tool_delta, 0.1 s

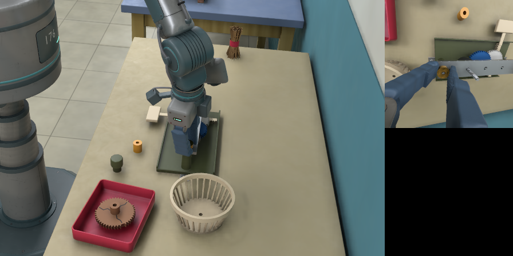R 29 692 872, 6 98 18, 33 -19 92, 23. Camera 771, 3 60 80, 100 -5 0

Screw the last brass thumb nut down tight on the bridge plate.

R494499500500489559477
